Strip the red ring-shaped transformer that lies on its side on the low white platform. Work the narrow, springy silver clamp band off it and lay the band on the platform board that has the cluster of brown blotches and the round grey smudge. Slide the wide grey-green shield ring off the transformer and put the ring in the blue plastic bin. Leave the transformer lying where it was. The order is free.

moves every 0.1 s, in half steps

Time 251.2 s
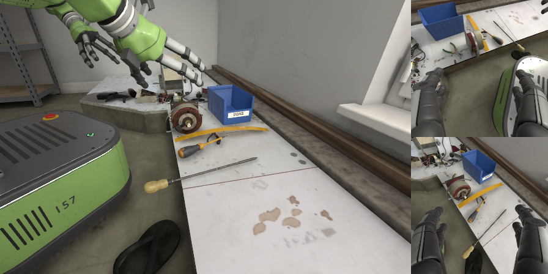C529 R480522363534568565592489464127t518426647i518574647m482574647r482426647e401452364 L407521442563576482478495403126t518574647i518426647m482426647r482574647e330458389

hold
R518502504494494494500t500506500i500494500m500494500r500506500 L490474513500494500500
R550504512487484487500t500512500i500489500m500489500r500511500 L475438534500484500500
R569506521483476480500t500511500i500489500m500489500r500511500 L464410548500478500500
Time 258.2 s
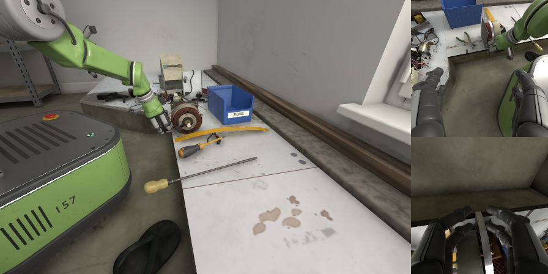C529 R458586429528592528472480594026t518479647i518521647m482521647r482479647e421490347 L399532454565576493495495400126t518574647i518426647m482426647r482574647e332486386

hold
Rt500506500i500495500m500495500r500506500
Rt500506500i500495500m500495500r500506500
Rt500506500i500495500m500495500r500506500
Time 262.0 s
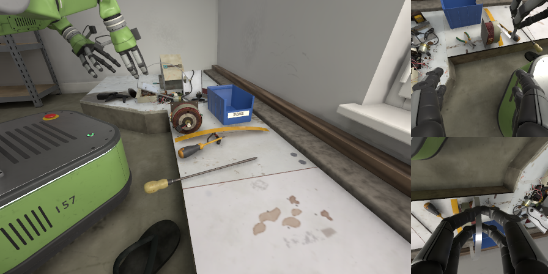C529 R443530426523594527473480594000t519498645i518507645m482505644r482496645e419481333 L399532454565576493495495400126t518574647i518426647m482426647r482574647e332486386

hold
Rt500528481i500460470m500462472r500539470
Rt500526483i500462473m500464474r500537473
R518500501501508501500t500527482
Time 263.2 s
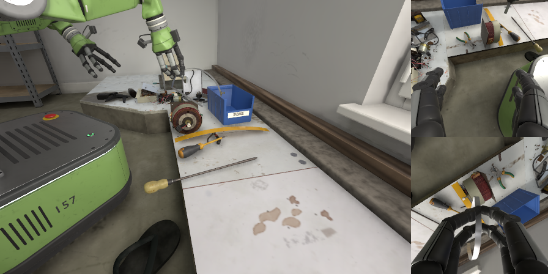C529 R478532421526594521524473593000t519498645i518507646m482505645r482496645e418482344 L399532454565576493495495400126t518574647i518426647m482426647r482574647e332486386

R597502464507540504500
R594502456506540503500e517506525
R590504448506538503500e519506521
R589502441506538503500e521506518
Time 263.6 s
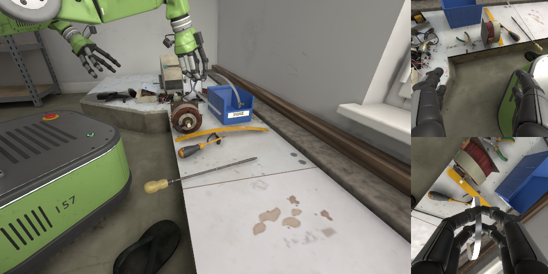C529 R497533412528594518549470582000t519498645i518507646m482505645r482496645e422483350 L399532454565576493495495400126t518574647i518426647m482426647r482574647e332487386

R589502436507540501500
R587502429506540500500
R584502426504540501500
R579502420506538503500
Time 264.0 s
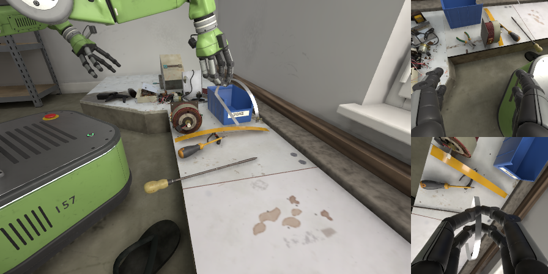C529 R515533397530594514570469564000t519498645i518507646m482505645r482496645e427483353 L399532454565576493495495400126t518574647i518426647m482426647r482574647e332487386

R576502415507538501500
R570502409506538500500
R566502405506538500500
R560504402506536500500
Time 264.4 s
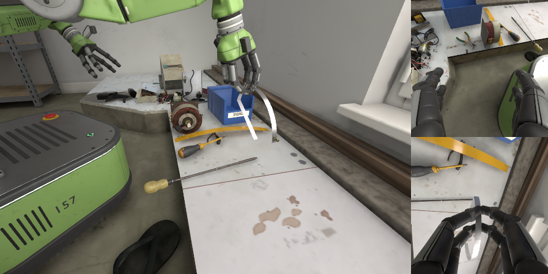C529 R529534378532594511585467542000t519498645i518507646m482505645r482496645e434483353 L399532454565576493495495400126t518574647i518426647m482426647r482574647e332487386

R556502398506536500500
R549502394506536500500
R542502392507536499500
R535504391507536499500t500529478
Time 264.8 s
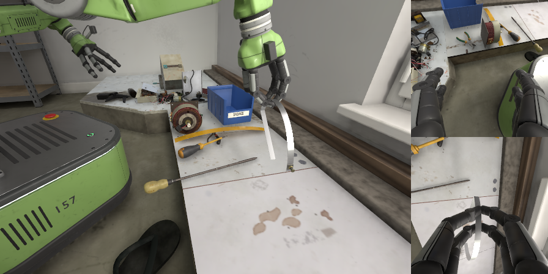C529 R539535356534594508592466518000t519498645i518507646m482505645r482496645e441482350 L399532454565576493495495400126t518574647i518426647m482426647r482574647e332487386

R530502387507534499500t500530478
R529500385506534500500
R529502388506534500500
R536502395507536499500
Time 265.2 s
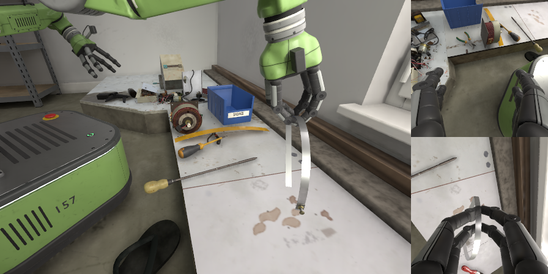C529 R546536333535594505594466493000t519498645i518507646m482505645r482496645e447480345 L399532454565576493495495400126t518574647i518426647m482426647r482574647e332487386

R545500401507536499500
R553498409507538499500
R560498416507538499500
R551498440506530497500t499529478
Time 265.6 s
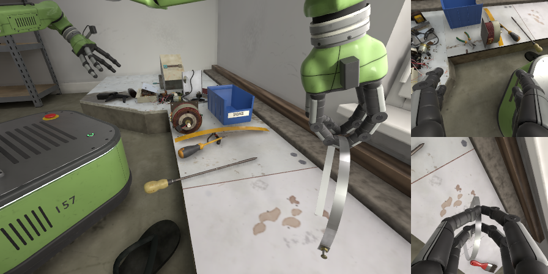C529 R557536315536593501588467467000t519498645i518507646m482505645r482496645e459476338 L399532454565576493495495400126t518574647i518426647m482426647r482574647e332487386

R525496472503516497500
L499500499
R499496501t500528480i500459469m500462471r500540469
Rt500522486i500466478m500469479r500533477
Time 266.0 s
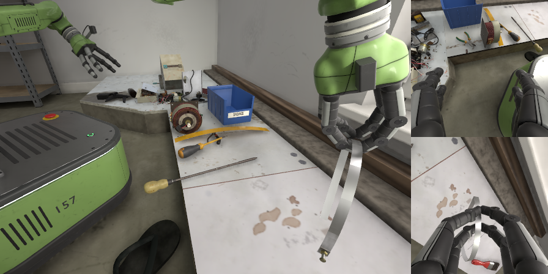C529 R559536313537593500587466463000t518498645i518507646m482505645r482496645e462474336 L399532454565576493495495400126t518574647i518426647m482426647r482574647e332487386

Rt500516491i500473486m500476487r500525486
Rt500514493i500477489m500480490r500522489
Rt500515492i500477488r500522488
Rm500479489
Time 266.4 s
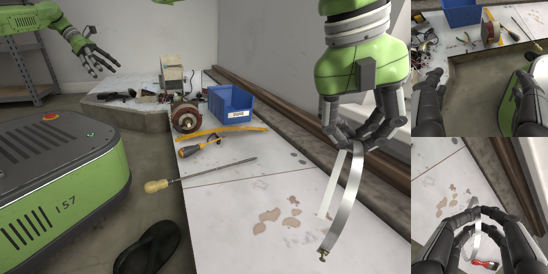C529 R559536313537593500587466463000t518497646i518507646m482505646r482495646e462474336 L399532454565576493495495400126t518574647i518426647m482426647r482574647e332487386

hold
hold
R500502500e501508501 L499504501
R500514500e501522501 L499516501
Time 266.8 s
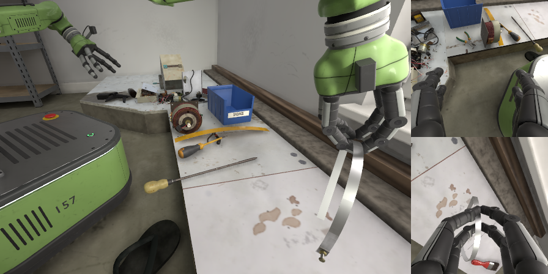C529 R559537313537593500587466463000t518497646i518507646m482505646r482495646e462474336 L399533454565576493495495400126t518574647i518426647m482426647r482574647e332487386

R499532501e500538500 L500534500e499528499
R499546501e500550500 L499546499e499540499
R500552500e500552500 L499552499e499548499
R500548500e500552500 L499550501e500552500
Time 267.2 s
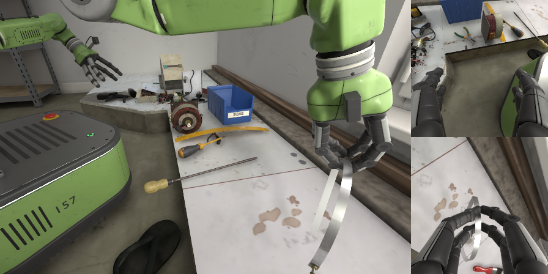C529 R559547313537593500587466463000t518497646i518507646m482505646r482495646e462484336 L399543454565576493495495400126t518574647i518426647m482426647r482574647e332495386

R500536500e500542500 L500542500e500542500
R500522500e500526500 L500524500e500526500
hold
hold
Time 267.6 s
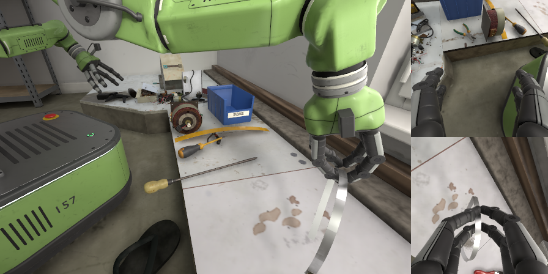C529 R559551313537593500586466463000t518497646i518507646m482505646r482495646e462490336 L399547454565576493495495400126t518574647i518426647m482426647r482574647e332501386

hold
hold
hold
R493528501
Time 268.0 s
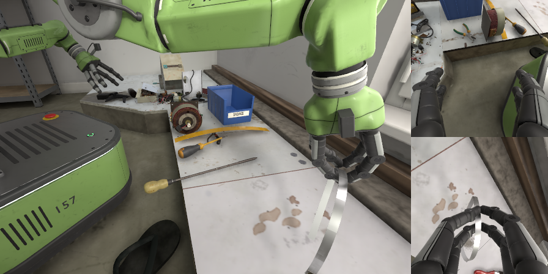C529 R559551313537593500586466463000t518497646i518507646m482505646r482495646e462489336 L399547454565576493495495400126t518574647i518426647m482426647r482574647e332501386

R486558503
R473568507t500517491i500475486m500477487r500524486
R462556513t500520488i500470482m500473483r500529482
R451548519500502497500t500518489i500471483m500474484r500528483
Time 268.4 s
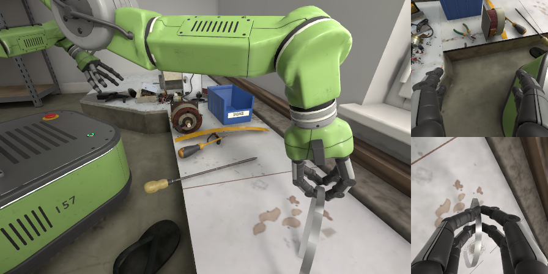C529 R553564315537593500587466463000t518497646i518507646m482505645r482496646e459493337 L399547454565576493495495400126t518574647i518426647m482426647r482574647e332501386

R446542520499502496500t500519488i500470482m500473483r500529482
R448540519t500522486i500467478m500469479r500532478
R452542517t500525483i500463474m500465475r500536473
R456544516500500497500t500524484i500464475m500466477r500535475
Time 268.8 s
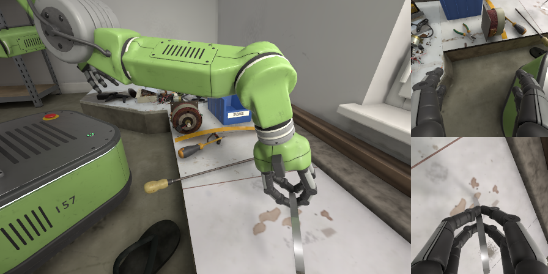C529 R543573319538592499586464463000t518498646i518507646m482505645r482496646e448498341 L399547454565576493495495400126t518574647i518426647m482426647r482574647e332501386

R460542514t500525483i500463474m500465475r500536473
R473526510499500499500t500528480i500460470m500462471r500539469
Rt500531478i500457466m500459467r500542465
hold
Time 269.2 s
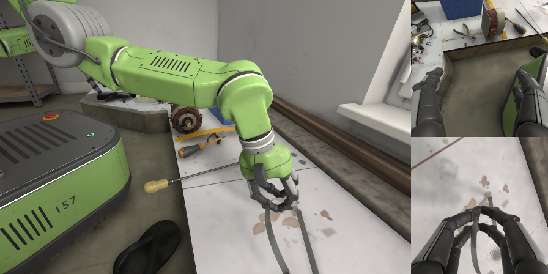C529 R538578320539592499585463463000t518498646i518507646m482505645r482496646e443500343 L399547454565576493495495400126t518574647i518426647m482426647r482574647e332501386

Ri500457465
R497502500501500501500t500528480i500459469m500462471r500539469
R490512501504498510500t500517488i500470480m500473482r500528480
R483526506507496518500t500495498i500495495m500498496r500502495
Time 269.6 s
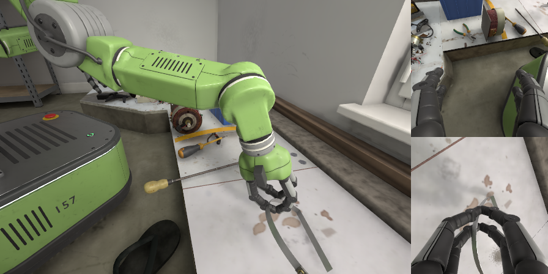C529 R537579321535594501587468463000t518498645i518506645m482505645r482495646e444500342 L399547454565576493495495400126t518574647i518426647m482426647r482574647e332501386

R482532507509496525500t500478502i500516501m500517501r500482500
R483530506510496527500t500479502i500519502m500519502r500481501
R492518503510496527500
R497510500509496528500
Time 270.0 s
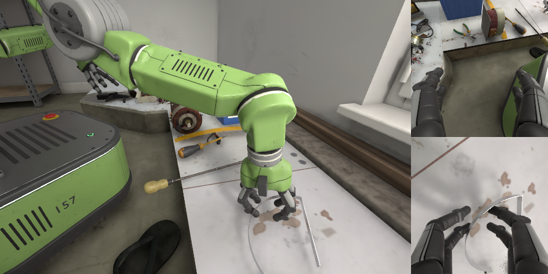C529 R534585322517598508592487464031t518477646i518523647m482522646r482477646e453497339 L399547454565576493495495400126t518574647i518426647m482426647r482574647e332501386

R501504499510496530500
R501502499510496527500
R501498499507498518500
hold
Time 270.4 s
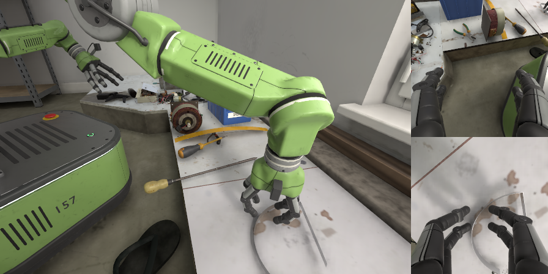C529 R534586322501599514594504466033t518476646i518524647m482524647r482476646e467490334 L399547454565576493495495400126t518574647i518426647m482426647r482574647e332501386

hold
hold
hold
hold
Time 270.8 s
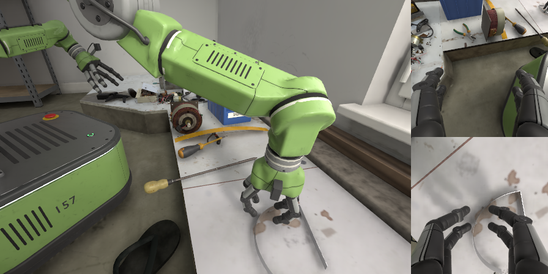C529 R534586322501599514594504466033t518476646i518524647m482524647r482476646e467490334 L399547454565576493495495400126t518574647i518426647m482426647r482574647e332501386

hold
hold
hold
hold
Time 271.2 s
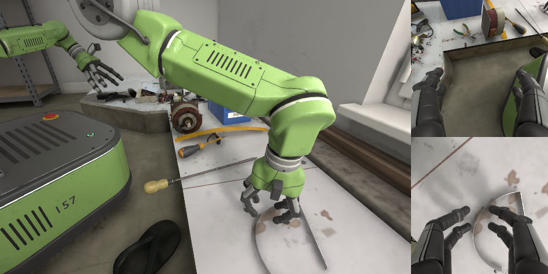C529 R534586322501599514594504466033t518476646i518524647m482524647r482476646e467490334 L399547454565576493495495400126t518574647i518426647m482426647r482574647e332501386

hold
hold
hold
R499494501t500499500m500501500r500499500
R499466501504496501500t500494500i500506500m500507500r500494500
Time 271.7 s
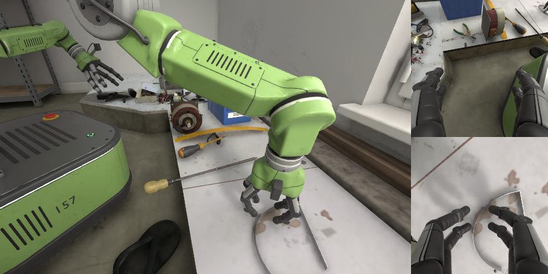C529 R534586322501599514594504466033t518476646i518524647m482524647r482476646e467490334 L399547454565576493495495400126t518574647i518426647m482426647r482574647e332501386

R500438503509492503500t500488500i500512500m500512500r500488500
R499422507511488503500t500484500i500516500m500516500r500484500
R494424517513486504500t500483500i500518500m500517500r500482500
R490432533513488504500t500483500i500518500m500518500r500482500
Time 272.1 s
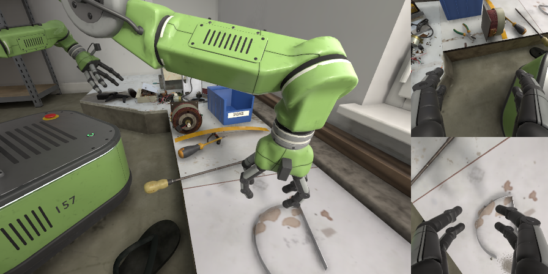C529 R533572324498598521596507473066t518458647i518540647m482540647r482460647e464489335 L399547454565576493495495400126t518574647i518426647m482426647r482574647e332501386

R486446548510490504500t500483500i500518500m500518500r500482500
R481464562510490504500t500483500i500518500m500518500r500482500
R478478571510490504500t500484500i500518500m500518500r500482500
R476486575510490504500t500487500i500516499m500517499r500484499e479510524
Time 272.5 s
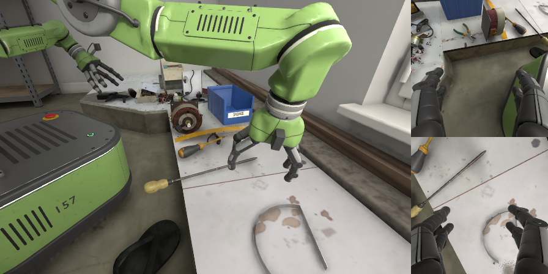C529 R530564336495596526597511480112t518436647i518564648m482564647r482436647e460489339 L399547454565576493495495400126t518574647i518426647m482426647r482574647e332501386

R474488575510492504500i500510499e476512524
R472488574511492503500t500494500r500495500
R471486572511490503500t500497500
R468488572511490503500
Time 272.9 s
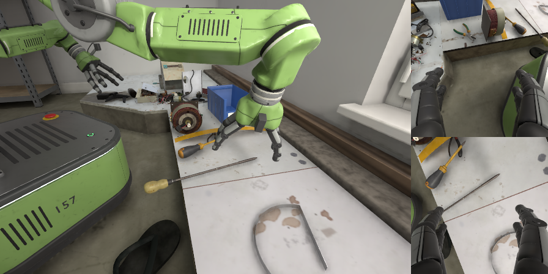C529 R525561351491594532598514487127t518426647i518574646m482574646r482425646e455491344 L399547454565576493495495400126t518574647i518426647m482426647r482574647e332501386

R468486572511492503500
R467486571511492503500
R467486568510490501500
R464486568511490500500
